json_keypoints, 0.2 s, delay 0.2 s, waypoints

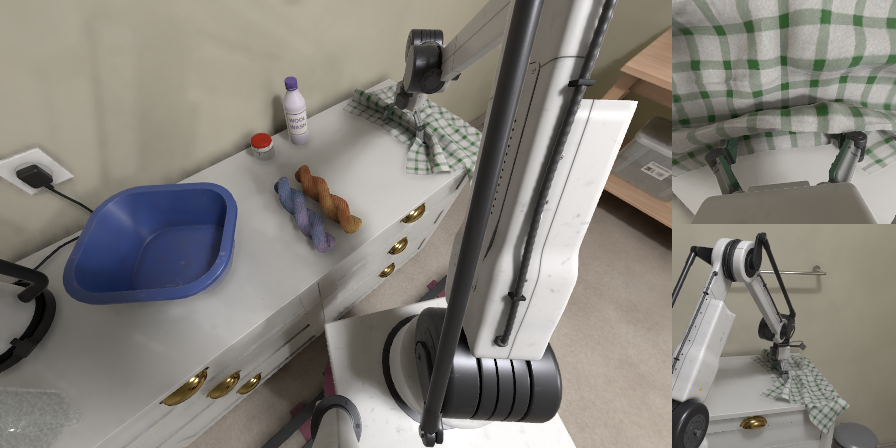R 682 -168 821, 0 0 -100, -88 -48 0, 126. Camera 46 186 1386, 51 -11 -86, -21 -98 0
{"arm": {"points": [682.3, -168.5, 941.0, 746.3, -133.4, 821.0, 617.9, -202.9, 821.0]}}

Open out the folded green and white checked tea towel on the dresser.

{"arm": {"points": [727.1, -255.6, 939.0, 790.1, -219.1, 818.9, 664.0, -292.6, 819.1]}}
